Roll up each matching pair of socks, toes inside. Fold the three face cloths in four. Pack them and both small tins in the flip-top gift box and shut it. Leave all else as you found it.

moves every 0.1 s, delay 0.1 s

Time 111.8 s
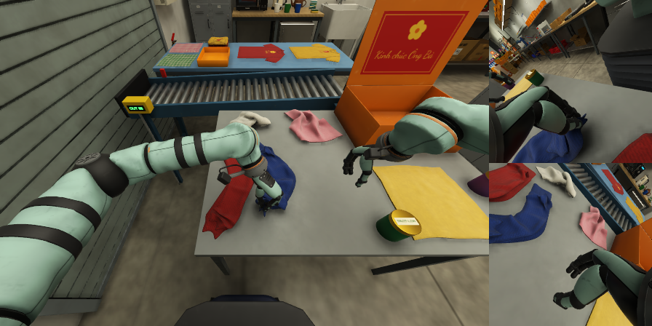C550 R573592313500595469500531595040t513513604i518566605m503565605e621517252 L514608300490598484409498541000t514469605i518458606m504462603e429567296 E500536

L507493514495500503500
L507495513495499503500
L507498512495499503500
L507501512496500503500
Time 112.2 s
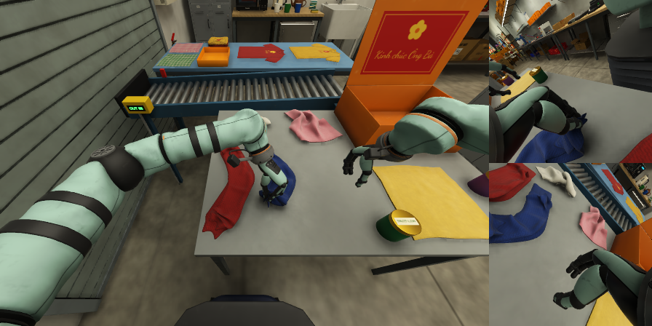C550 R573592313500595469500531595040t513513604i518566605m503565605e621517252 L517605306486596475409497541000t514469605i518458606m504462603e438564298 E500536

L506503511496500502500
L505504510496500502500
L505505510496500502500
L505506509497500502500
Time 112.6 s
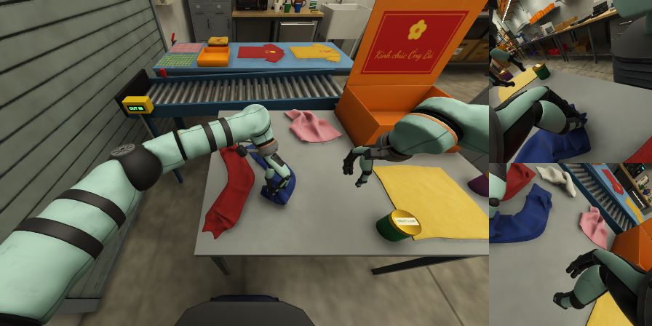C550 R573592313500595469500531595040t513513604i518566605m503565605e621517252 L520606311482593468409497541000t514469605i518458606m504462603e447563297 E500536

L504508507497500502500
L503509506497500502500e526507493
L502508505498500502500e525507492
L501507503499500502500e522504493
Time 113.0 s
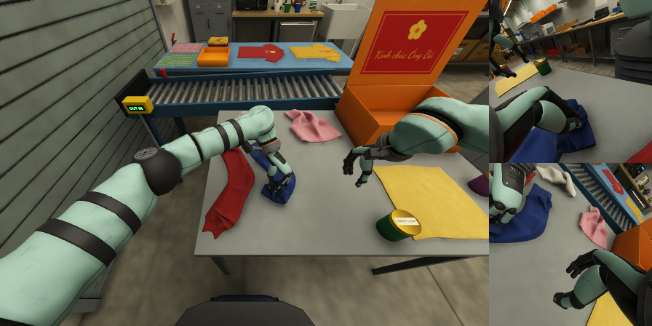C550 R573592313500595469500531595040t513513604i518566605m503565605e621517252 L522610315479590462409497542000t514469605i519458606m504462603e458564295 E500536

L500504501499500501500
L499501499500500500500
L499499498
hold
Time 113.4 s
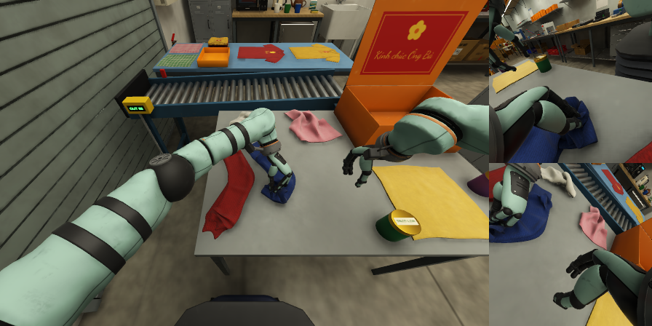C550 R573592313500595469500531595040t513513604i518566605m503565605e621517253 L523613317478589460409496542000t514469605i519458606m504462603e463566294 E500536

hold
hold
L500496501501498500500
L501493505502496501500
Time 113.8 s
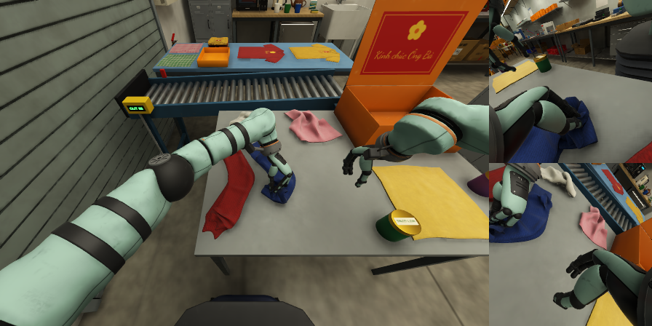C550 R573592313500595469500531595040t513513604i518566605m503565605e621517253 L523613317478589460409496542000t514469605i519458606m504462603e463566294 E500536

L502493507502495502500
L502494507503495502500
L502496507503494502500
L502498508503493502500
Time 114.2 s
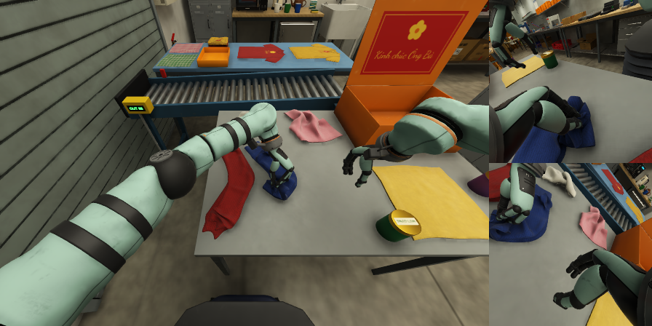C550 R573592313500595469500531595040t513513604i518566605m503565605e621517253 L525611321478590462406492534000t514469605i519458606m504462603e464563294 E500536

L502501509503493502500
L503502508502494501500
L502502506502495501500
L501501504502496502500
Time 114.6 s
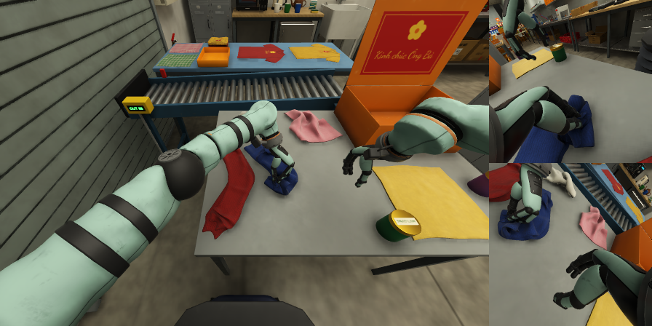C550 R573592313500595469500531595040t513513604i518566605m503565605e621517253 L526612325479590462404488525000t513469605i519458606m504462603e469561292 E500536

hold
L499499498
Le499502500
Le495503502
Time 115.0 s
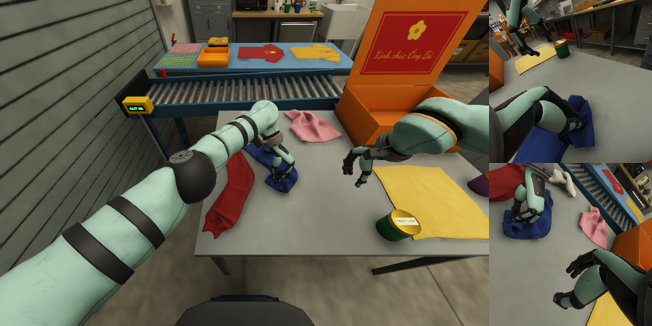C550 R573592313500595469500531595040t513513604i518566605m503565605e621517253 L527612327479590463403487522000t513469605i519458606m504462603e475560290 E500536

Le498502500
Le501500498
hold
hold
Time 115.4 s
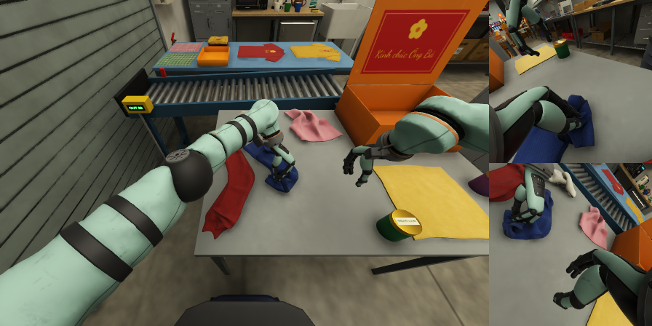C550 R573592313500595469500531595040t513513604i518566605m503565605e621517252 L527612326479590463403487522000t513469605i519458606m504462603e474560291 E500536

L496493494503500497500
L495486490506500495500
L492483486507500494500
L492482484507500493500
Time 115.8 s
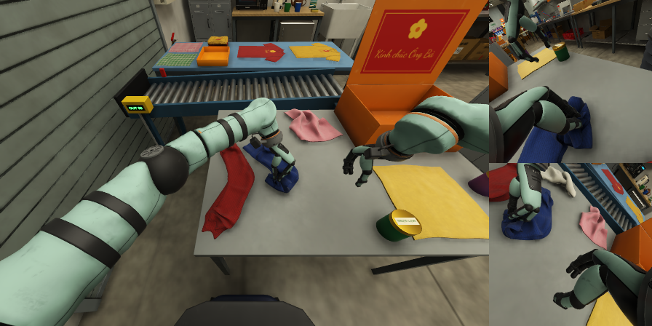C550 R573592313500595469500531595040t513513604i518566605m503565605e621517252 L526609324483593469403489521000t513469605i519458606m504462603e461562295 E500536

L493484483505501494500
L493486483503501496500
L493491482
L492495480500501499500
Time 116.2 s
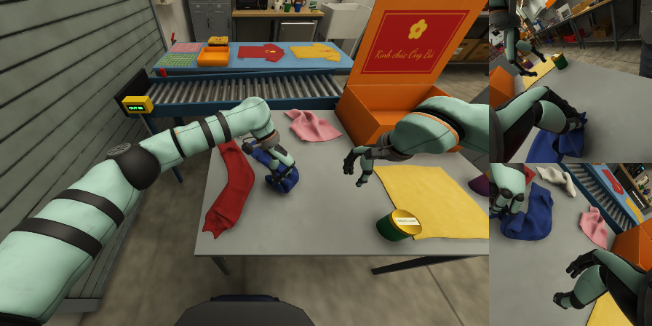C550 R573592313500595469500531595040t513513604i518566605m503565605e621517252 L524603318489597476403495522000t513469605i519458606m504462603e445563298 E500536

L491497477500501499500
L491497474
L491497472499501500500
L491498471
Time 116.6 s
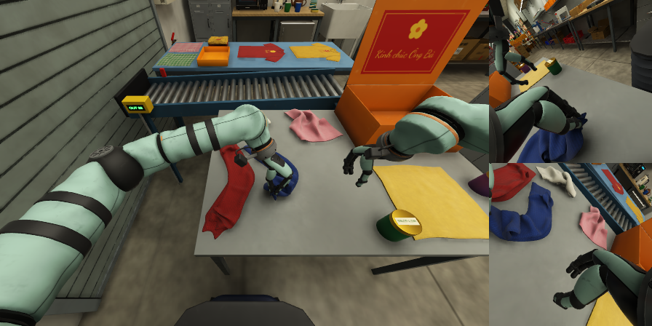C550 R573592313500595469500531595040t513513604i518566605m503565605e621517252 L521602309490597477403495522000t513469605i519458606m504462603e437564297 E500536

L490498472499501500500
L491498472
L491498474500501500500
L492498477
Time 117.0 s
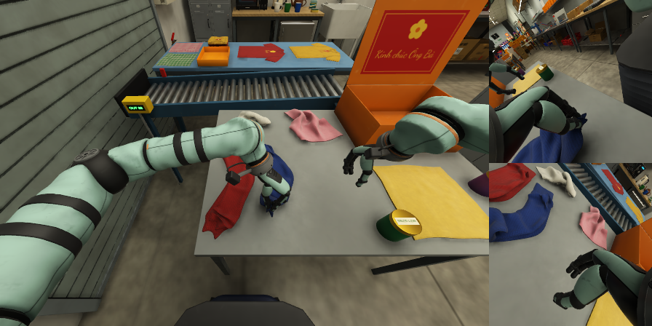C550 R573592313500595469500531595040t513513604i518566605m503565605e621517252 L517602297490597476403496523000t513469605i519458606m504462603e429565296 E500536

L494498481499501500500
L495498485
L497498492
hold
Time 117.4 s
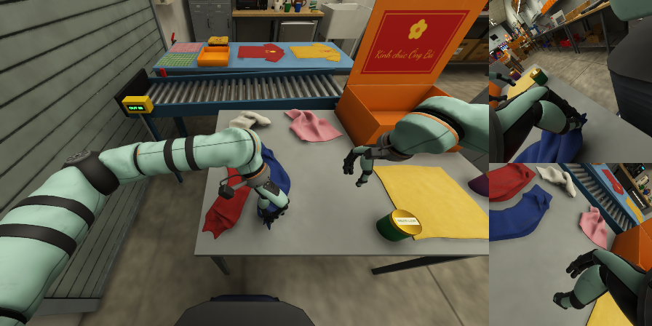C550 R573592313500595469500531595040t513513604i518566605m503565605e621517252 L515602288490597476403496525000t513469605i519458606m504462603e426566296 E500536

L499499499
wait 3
L498498499
hold
hold
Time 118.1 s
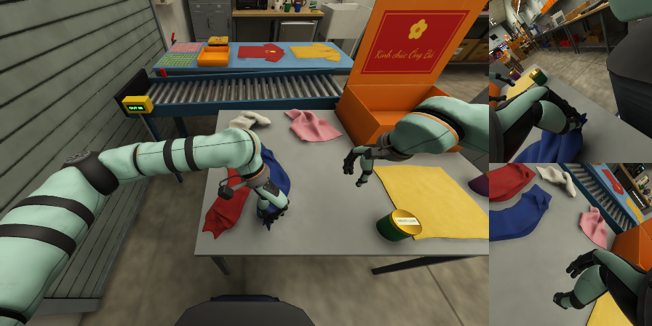C550 R573592313500595469500531595040t513513604i518566605m503565605e621517252 L514602288490596476403496525000t513469605i519458606m504462603e425566296 E500536

hold
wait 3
L500497505498499501500
L501496511495498503500
L503495515492498504500
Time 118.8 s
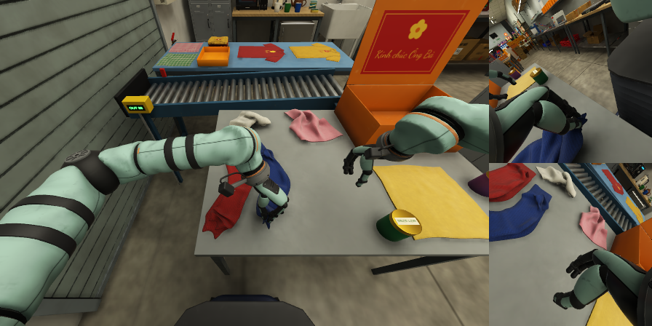C550 R573592313500595469500531595040t513513604i518566605m503565605e621517252 L515601290489596473403495524000t513469605i519458606m504462603e426565296 E500536

L504494517492497504500
L503495517492497504500
L503496517492497505500
L504499517492497505500
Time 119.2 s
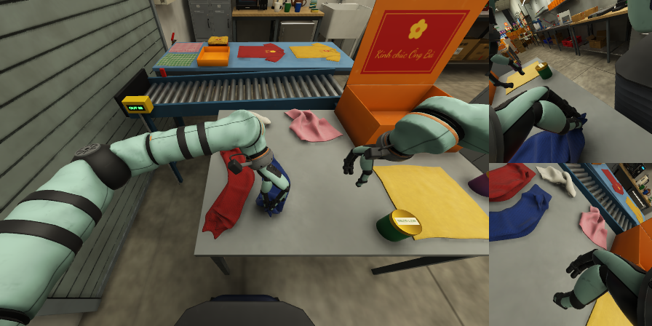C550 R573592313500595469500531595040t513513604i518566605m503565605e621517252 L516599296484591462403492521000t513469605i519458606m504462603e431563297 E500536

L504501516493497504500
L503504515494498504500
L503505515494498504500
L504506514494498504500
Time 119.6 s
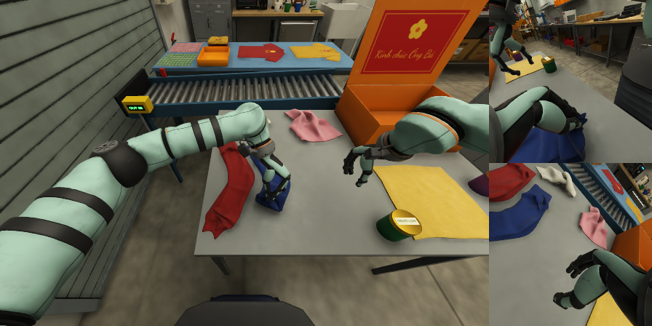C550 R573592313500595469500531595040t513513604i518566605m503565605e621517252 L518601304479584450403487519000t513469605i519458606m504462603e439561298 E500536

L504506513495498503500e524506497
L503508511496498503500e523510495
L502510510497498503500e523511494
L503511509498498503500e524510494
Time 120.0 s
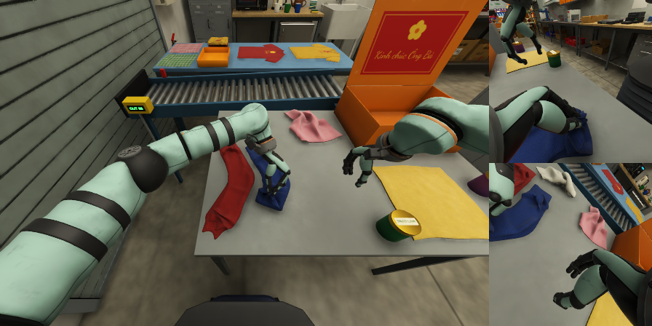C550 R573592313500595469500531595040t513513604i518566605m503565605e621517252 L520604310477579443403484517000t513469605i519458606m504462603e449564297 E500536

L503511508498498503500
L502510506498498503500
L501507504499499502500
hold
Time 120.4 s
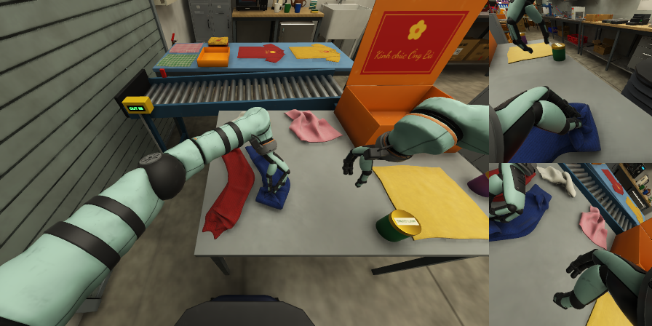C550 R573592313500595469500531595040t513513604i518566605m503565605e621517252 L521610314475574438403480515000t513469605i519458606m504462603e458566295 E500536

L499499499
hold
L499499499500500500500
hold
